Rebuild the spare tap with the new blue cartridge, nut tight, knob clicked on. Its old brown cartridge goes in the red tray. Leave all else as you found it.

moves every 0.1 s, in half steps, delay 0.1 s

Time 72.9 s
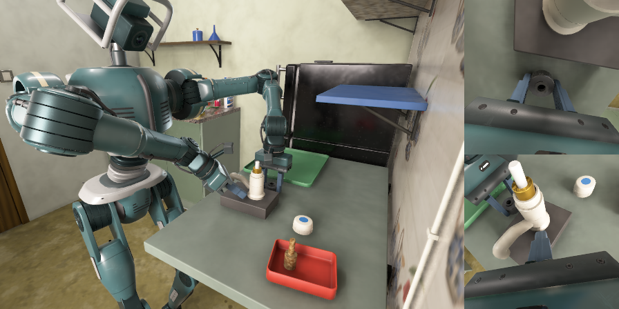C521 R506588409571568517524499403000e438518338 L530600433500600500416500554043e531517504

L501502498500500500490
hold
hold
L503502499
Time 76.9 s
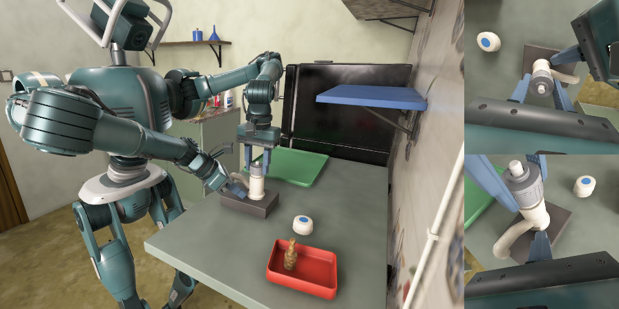C521 R506588409571568517524499403000e438519338 L515572411500600500419500558043e531502483

L504510498500580500500e502506501
L504510498500602500500e502508501
L504510498500612500500e503512502
L504510498500616500500e504516501
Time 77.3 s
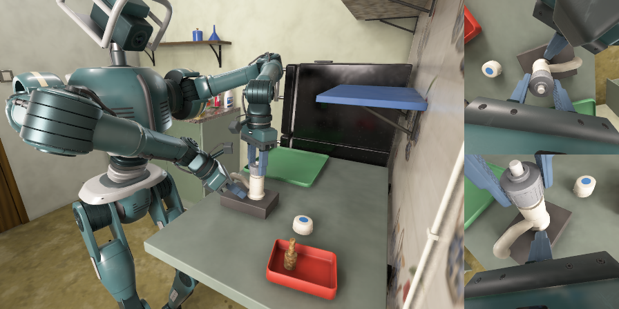C521 R506588409571568517524499403000e438519338 L515572411500600499471500596043e531504483

L504510498500616500500e504516501
L504510498500616500500e503512502
L504510498501616498500
L504510498501616498500
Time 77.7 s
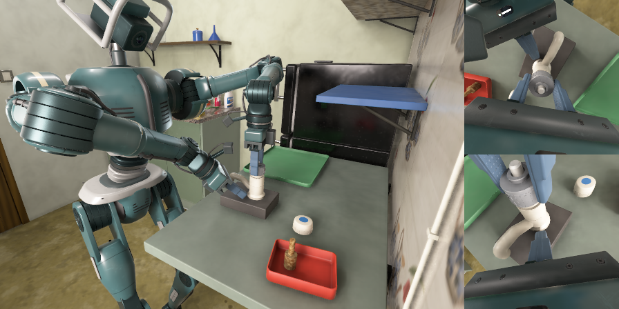C521 R506588409571568517524499403000e438519338 L515572411500600499551501586043e532506484

L505510496501616498500
L505508496502616501500
L505508496502616501500e502510497
L505508496501616498500e501506498
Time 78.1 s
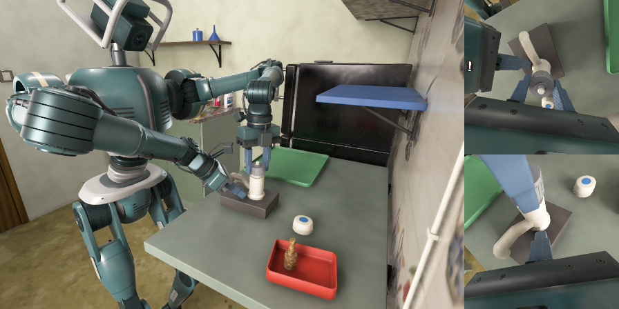C521 R506588409571568517524499403000e438519338 L515572411500600499598500521043e533509484

L505508496501616498500e502510497
L505508496501616498500e502510497
L505508496501616498500e502510497
L503508495501616498500e502510497
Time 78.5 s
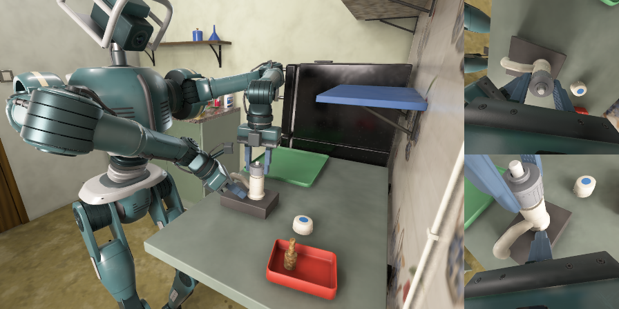C521 R506588409571568517524499403000e438518338 L515573411499600500582500442043e533511484

L503508495501616498500e502510497
L503508495501614498500e502510497
L503508495500616500500e501506498
L502508497500616500500
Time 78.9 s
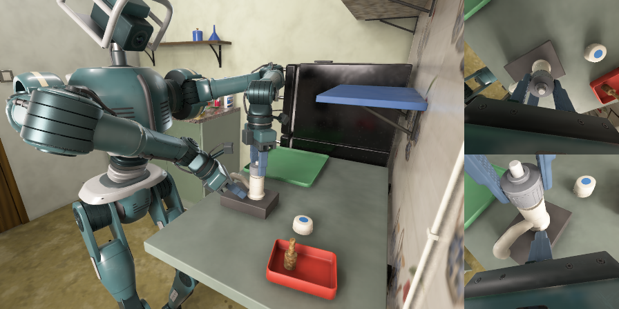C521 R506588409571568517524499403000e438519338 L515573411500600500513500401043e533512484

L502508497500616500500
L502508497500616500500
L502508497500616500500
L502508497500616500500e501506498
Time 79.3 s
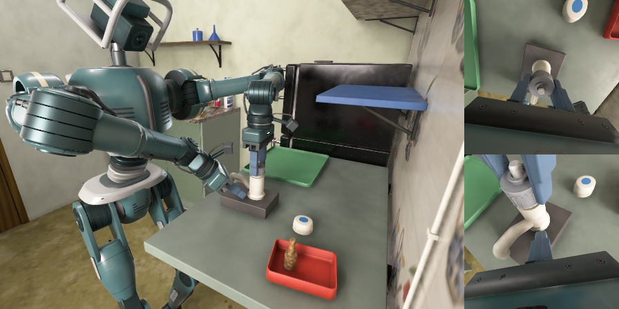C521 R506588409571568517524499403000e438519338 L515573411500600499436499423043e534514484

L501506498500616500500e499500497
L501506498501612498500
L503506499501594498500
L503506499500570500500
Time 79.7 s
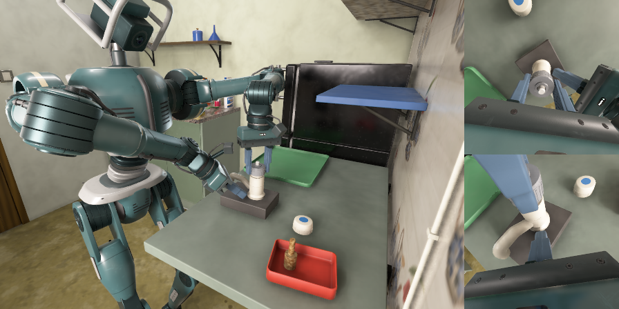C521 R506588409571568517524499403000e438518338 L515573411500600499401500489043e534515484

L503506499501538498500
hold
hold
L504504501500502500513
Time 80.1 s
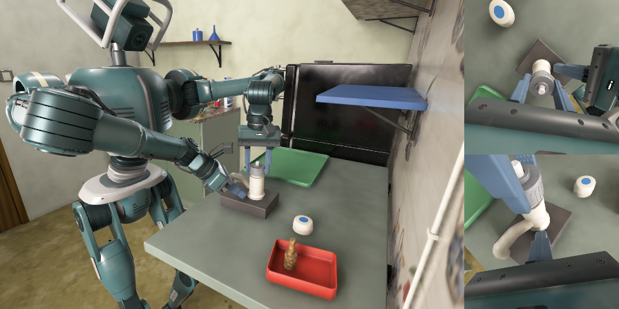C521 R506588409571568517524499403000e438518338 L515573411500600499400500505043e534515484

L504500501
hold
L504498498501496498500
L502500497501476498500
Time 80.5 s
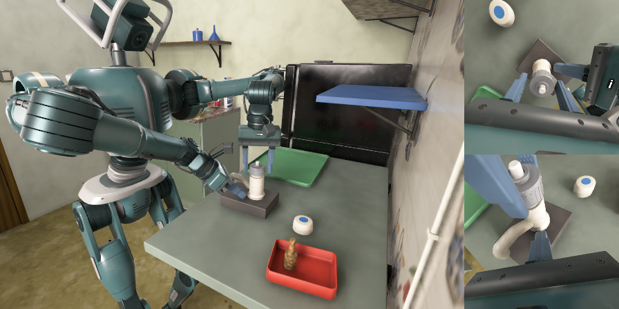C521 R506588409571568517524499403000e438518338 L515572411500600499400500505056e534515484

L503500499500452500500
L503502499499422502500
L503502499499400502500e499492502
L503502499500388500500
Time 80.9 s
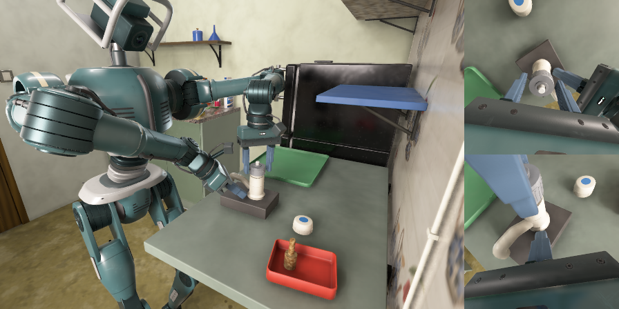C521 R506588409571568517524499403000e438518338 L515572411500600499411500455056e534515484

L503502499500386500500
L503502499499386502500e497488501
L503502499499386502500
L503502499499386502500
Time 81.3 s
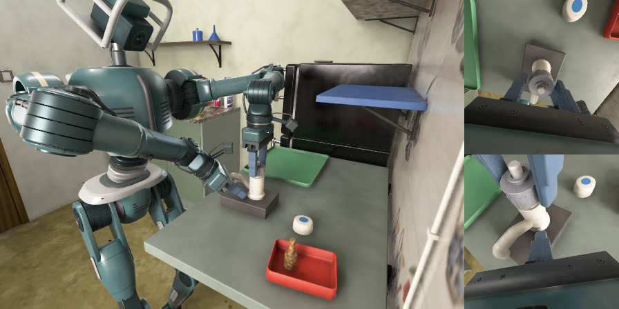C521 R506588409571568517524499403000e438518338 L515572411500600499473499404056e533512484

L503502499500386500500
L503502499500386500500
L501502498499388502500e497486498
L501504498499386502500
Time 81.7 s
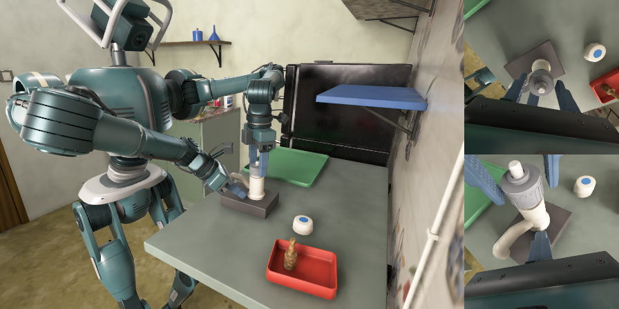C521 R506588409571568517524499403000e438518338 L515572411500600500551500414056e533511484

L504502498500386500500
L503502499500386500500
L503502499499386502500
L503502499499386502500e497488501
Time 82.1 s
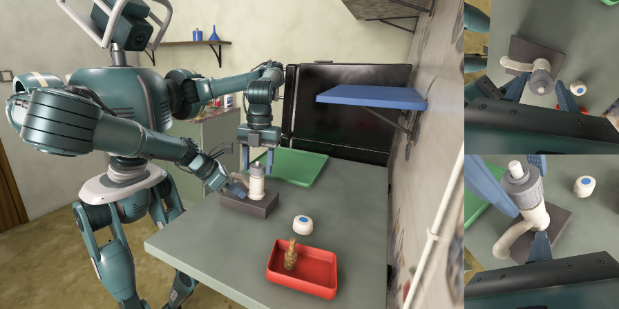C521 R506588408571568517524499403000e438518338 L515572411500600500598500479056e533510484

L503502499500384500500
L501502498500386500500
L503502499500386500500
L503502499499386502500e496486499
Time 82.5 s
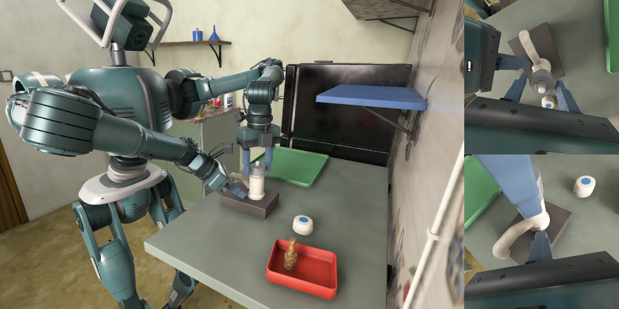C521 R506588408571568517524499403000e438518338 L515572411500600500581500558056e532507484

L503502499499386502500
L503502499500386500500
L503502499500386500500
L503502499500386500500
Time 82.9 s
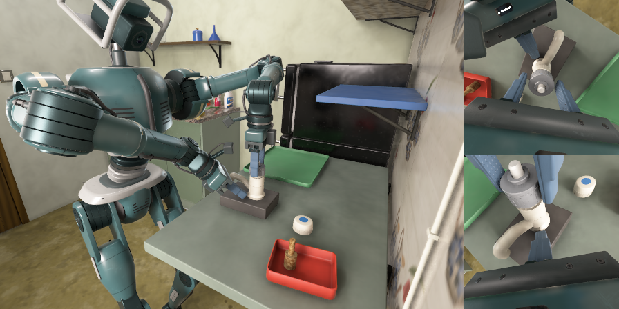C521 R506588409571568517524499403000e438518338 L515573411500600500512500599056e532505484

L503502499499386502500e496486499
L504502498499386502500
L503502499500390500500
L501504498500408500500
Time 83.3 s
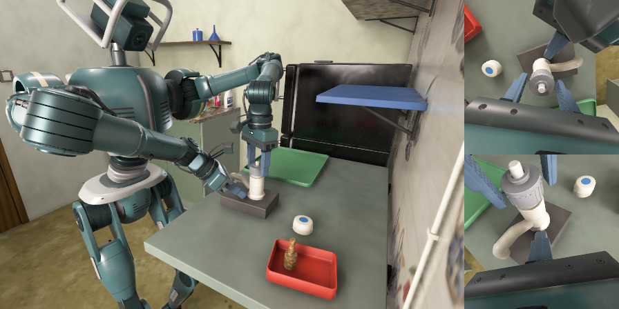C521 R506588409571568517524499403000e438518338 L515573411500600500436500577056e531502484

L501502498500434500500
L503502499499464502500
hold
L503502499502498501500
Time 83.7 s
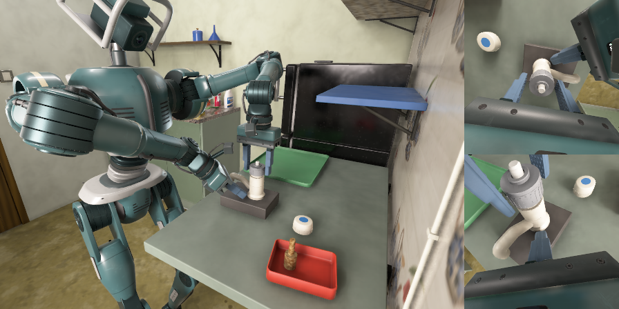C521 R506588409571568517524499403000e438518338 L515573411500600499415501553056e531502484

L503502499502500501460
L503502499500500500460
L503502499500500500460
L503502499500500500460
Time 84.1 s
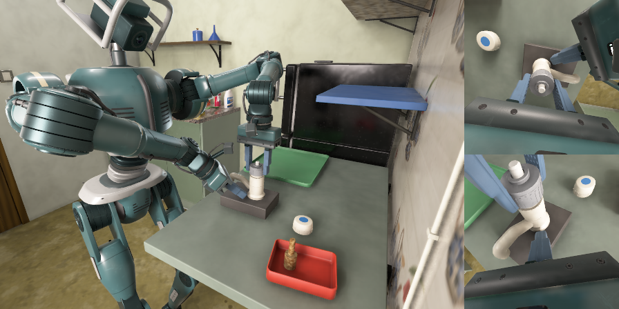C521 R506588409571568517524499403000e438518338 L515573411500600500415500553043e531502483

L503502499500500500490
L503502499500500500490
L503502499500500500490
hold
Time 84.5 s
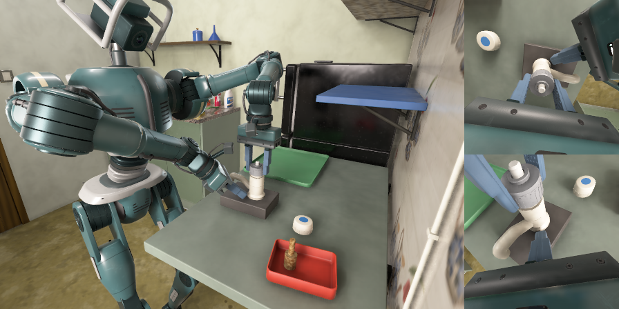C521 R506588409571568517524499403000e438518338 L515573411500600499415500553043e531502484

hold
hold
hold
L503502499500524500506
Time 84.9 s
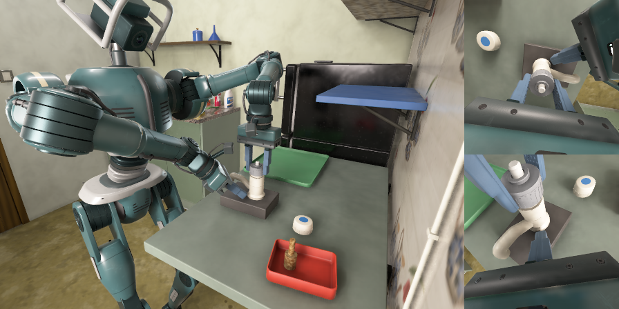C521 R506588408571568517524499403000e438518338 L515573411500600499415500553043e531502484

L503502499500550500500
L503502499500580500500e501504498
L503502499500600500500
L503502499501612498500
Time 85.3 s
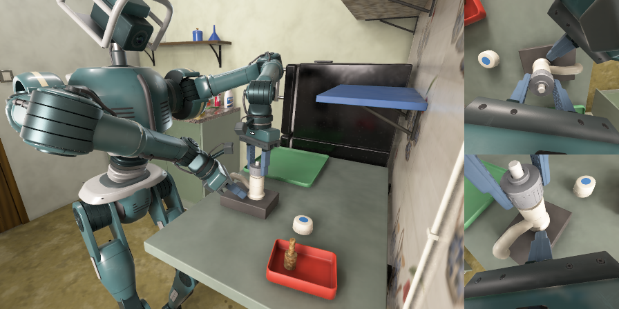C521 R506588408571568517524499403000e438518338 L515573411500600499453501588043e531503484

L503502499501614498500
L503502499501614498500e503512499
L503502499502614501500
L503502499502614501500e501508498
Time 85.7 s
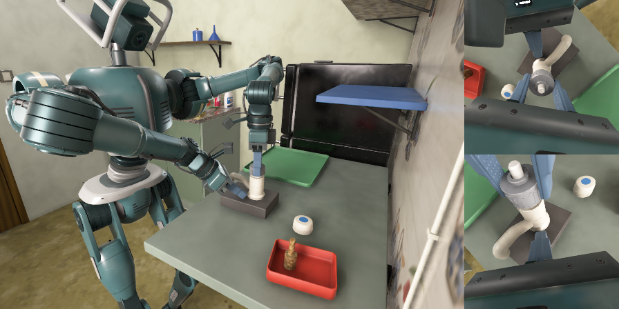C521 R506588409571568517524499403000e438518338 L515573411500600499533501594043e532506484

L503502499501614498500
L503502499501614498500
L503502499501616498500
L503502499501614498500e501504498
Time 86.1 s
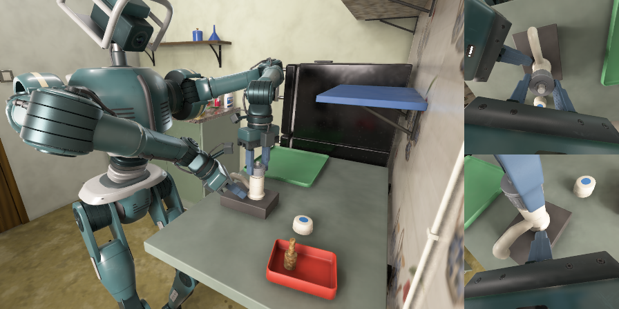C521 R506588409571568517524499403000e438519338 L515573411499600499592501539043e532509484

L503502499501614498500
L503502499501614498500
L504502501501614498500
L504502501501614498500e501504498
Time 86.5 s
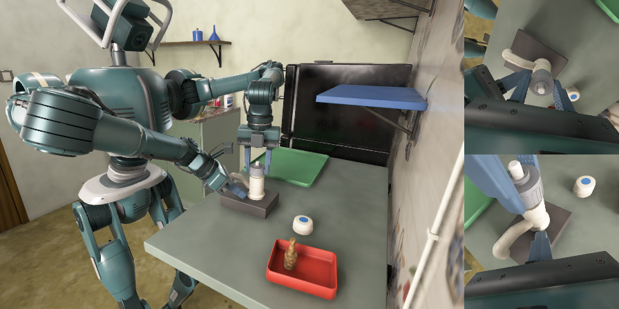C521 R506588408571568517524499403000e438518338 L515573411499600500592501460043e533511484

L504502501501614498500
L504502501499614497500
L503502499498614499500
L503502499500616500500e500502500
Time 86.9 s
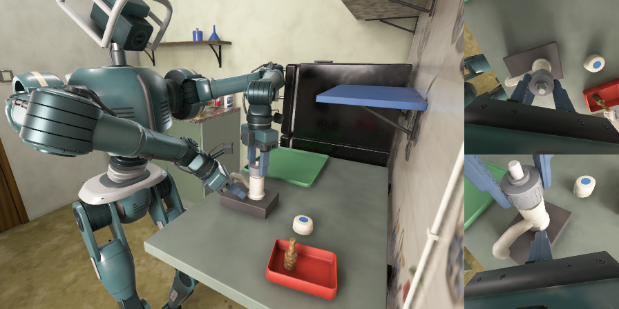C521 R506588408571568517524499403000e438518338 L515573411500600500533500405043e533512484

L503502499500614500500
L504502501500614500500
L504502501500616500500
L503502499500614500500
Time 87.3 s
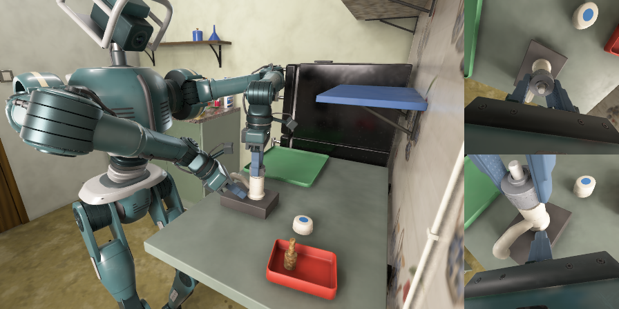C521 R506588408571568517524499403000e438518338 L515573411500600500452500412043e533514484

L503502499500614500500e500502500
L504502498500614500500
L504502498501612498500
L503502499501592498500
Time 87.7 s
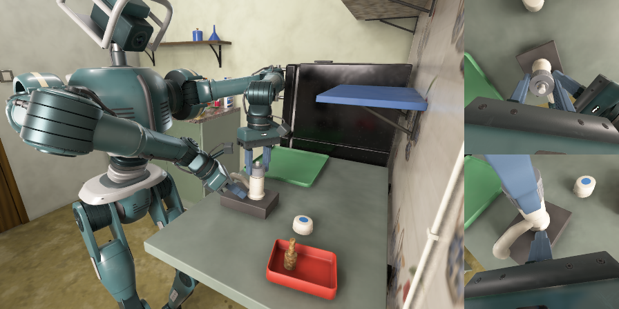C521 R506588409571568517524499403000e438519338 L515573411499600500403499474043e534515484

L503502499500568500500
L503502499500536500500
hold
hold
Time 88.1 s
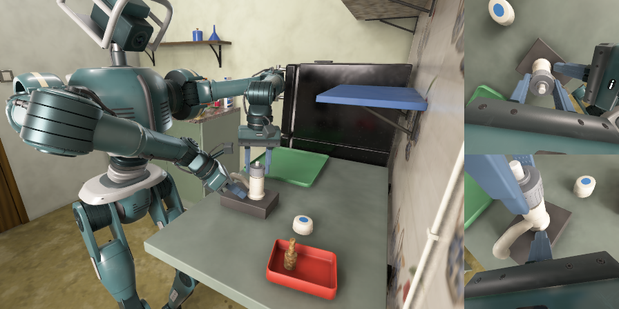C521 R506588409571568517524499403000e438519338 L515573411499600500400499505043e534516484

L503502499500500500513
hold
hold
L504500498
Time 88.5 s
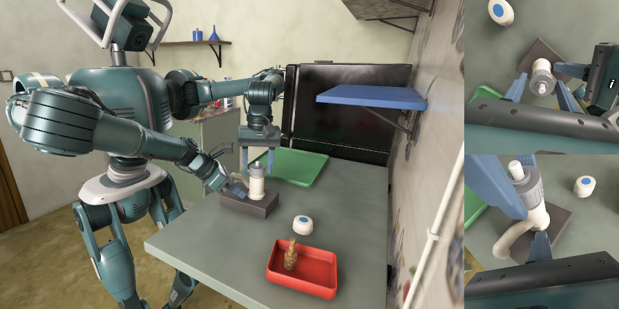C521 R506588409571568517524499403000e438519338 L515573411499600500400499506056e534516484

hold
hold
L503502499500496500500
L503502499500478500500e499490502
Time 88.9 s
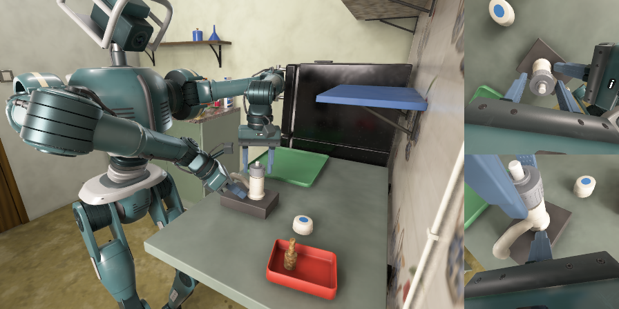C521 R506588409571568517524499403000e438519338 L515573411500600500400500505056e534516484

L503502499500454500500
L501502498500426500500
L501502498500402500500
L503502499500390500500
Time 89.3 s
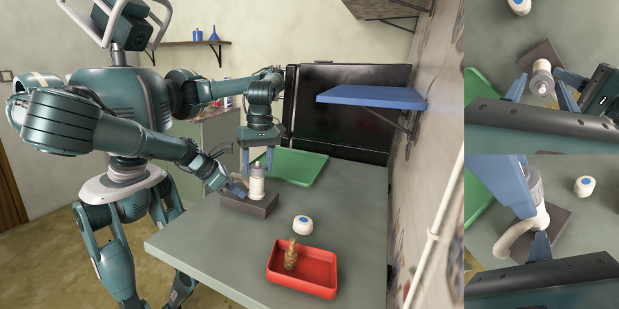C521 R506588409571568517524499403000e438518338 L515573411500600500410500457056e534514484

L503502499499388502500e498488503
L503502499499390502500
L504502498500390500500
L504502498500388500500
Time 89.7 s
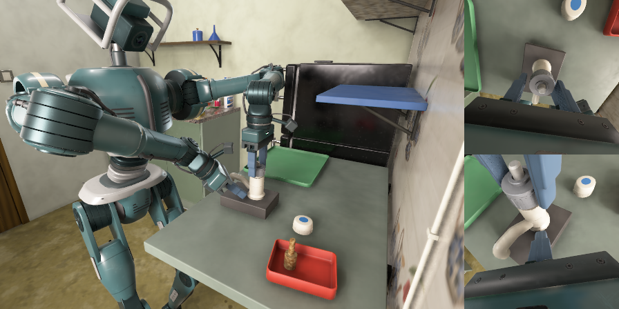C521 R506588409571568517524499403000e438519338 L515573411500600500469500405056e533513484

L503502499499388502500
L503502499499390502500e499492502
L503502499499390502500
L501502498500390500500
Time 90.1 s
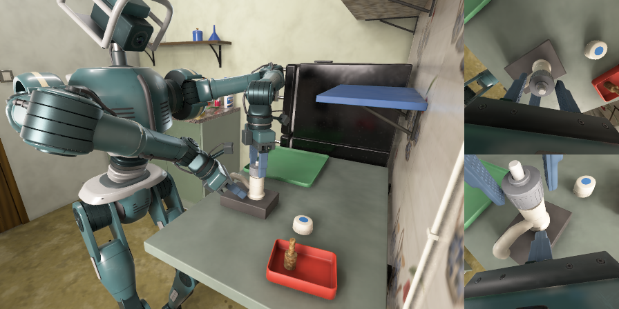C521 R506588409571568517524499403000e438518338 L515573411500600499546500411056e533511484

L501502498500388500500
L503502499500388500500e497486501
L504502498499390502500
L503502499499390502500
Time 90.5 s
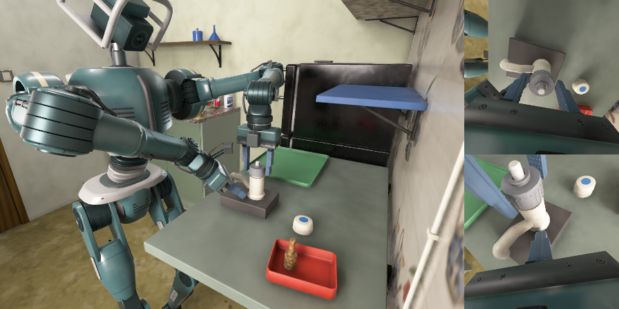C521 R506588409571568517524499403000e438518338 L515573411500600500596500472056e533509484

L501502498500388500500
L503502499500388500500e497488498
L503502499500390500500
L503502499499388502500
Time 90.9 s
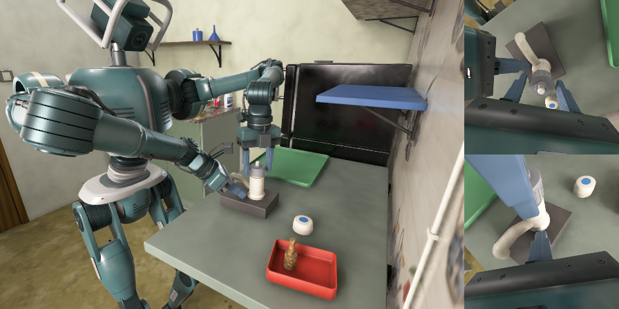C521 R506588409571568517524499403000e438519338 L515573411500600500587500550056e532508484

L504502498499388502500
L504502498500388500500e497486498
L501502498500394500500
L501502498500412500500
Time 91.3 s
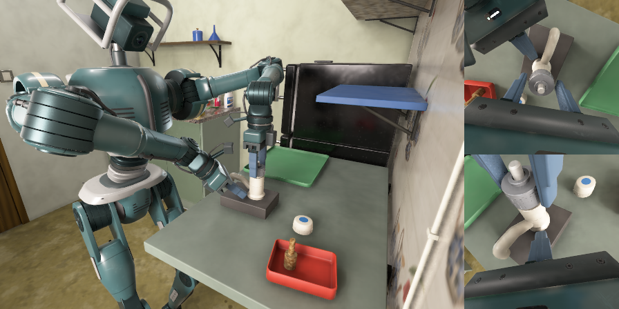C521 R506588408571568517524499403000e438518338 L515573411500600500525500597056e532505484

L503502499499436502500
L503502499500464500500
L503502499500486500500
hold
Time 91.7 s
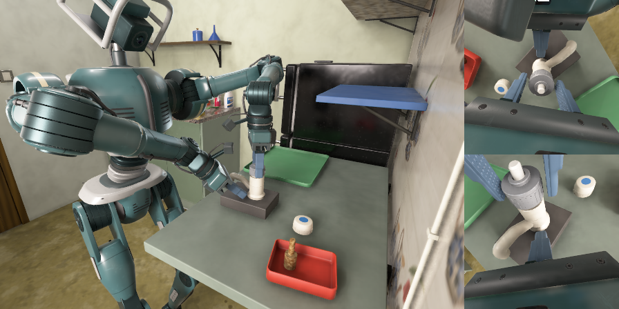C521 R506588409571568517524499403000e438518338 L515573411500600499495501600056e532505484

L503502499500500500460
L503502499502500501460
L503502499502500501460
hold
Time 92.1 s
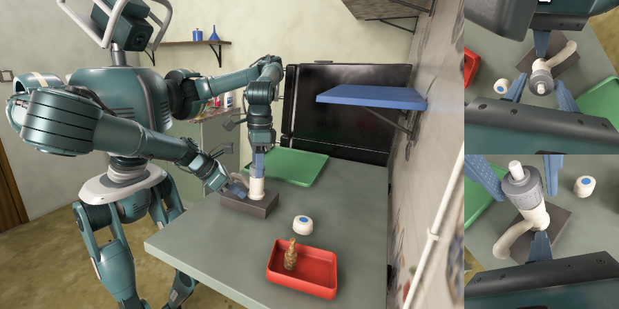C521 R506588409571568517524499403000e438518338 L515573411500600500494500600054e532505484

L504502498500502500460
L504502498500502500460
L503502499500500500490
L503502499500500500490
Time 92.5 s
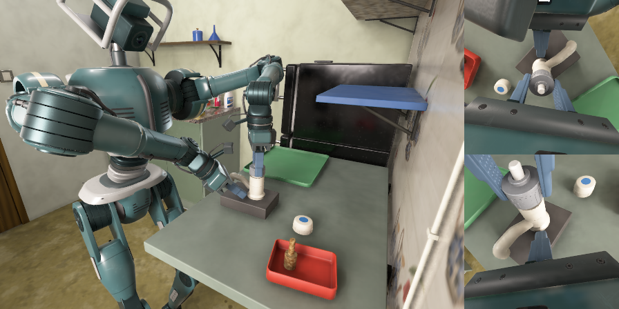C521 R506588409571568517524499403000e438518338 L515573411500600500495500600043e532505483

L503502499500500500490
hold
hold
hold
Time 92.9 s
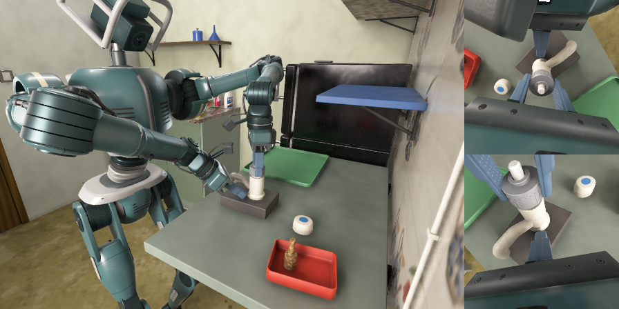C521 R506588408571568517524499403000e438518338 L515573411500600500495500600043e532505483

hold
L503502499500520500506
L503502499500546500500
L503502499500574500500e502504501
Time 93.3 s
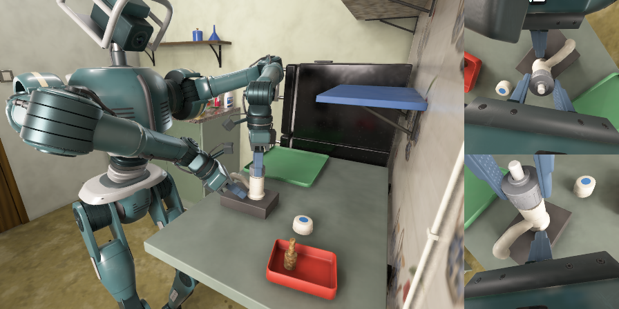C521 R506588409571568517524499403000e438518338 L515573411500600500510500599043e532506484

L503502499500594500500
L503502499500604500500
L503502499500606500500
L503502499500606500500e500506500
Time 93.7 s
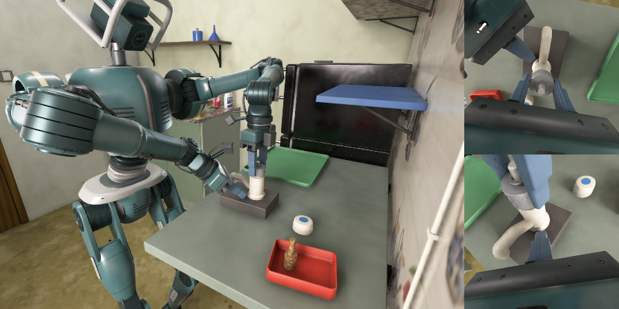C521 R506588408571568517524499403000e438518338 L515573411500600499573500568043e532508484

L503502499500606500500
L503502499501608498500
L503502499501608498500
L503502499501606498500e501504498
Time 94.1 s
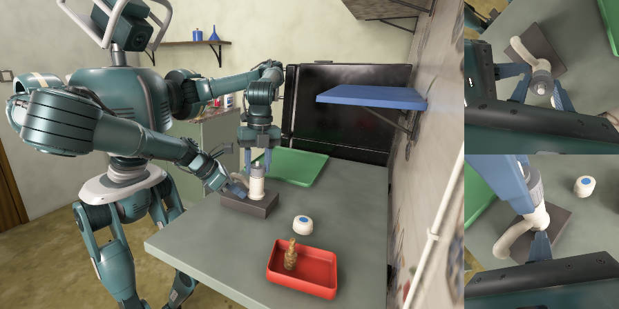C521 R506588409571568517524499403000e438519338 L515573411500600499600500498043e533510484

L503502499501606498500
L503502499501606498500
L503502499501606498500
L503502499501606498500e501504498
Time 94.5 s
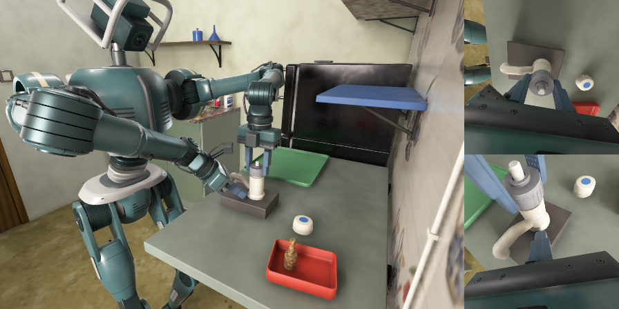C521 R506588409571568517524499403000e438518338 L515573411499600499571500430043e533512484

L503502499501604498500
L503502499499586497500
L503502499499562497500
L503502499500534500500
